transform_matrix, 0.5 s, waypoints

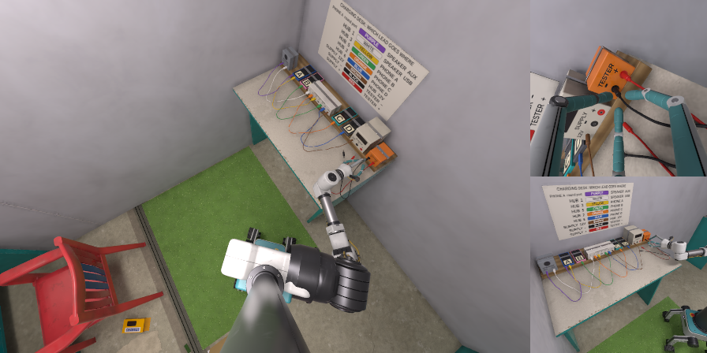R 641 -389 72, 68 -64 -36, -26 25 -93, 23, tips 0 -17 200, 17 9 200, -15 9 200. Base. Camera 28 -2 1142, 35 10 -93, 24 -97 -1
matrix: -0.689 -0.257 0.678 0.641 -0.725 0.247 -0.643 -0.389 -0.002 -0.934 -0.357 0.072; gripper: 0.023; thumb: 0.000 -0.017 0.200; index: 0.017 0.009 0.200; middle: -0.015 0.009 0.200
base: 0.000 0.000 0.000

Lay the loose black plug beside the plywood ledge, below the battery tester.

matrix: -0.563 -0.490 0.665 0.625 -0.826 0.321 -0.463 -0.352 0.014 -0.811 -0.585 0.093; gripper: 0.022; index: 0.015 0.009 0.200
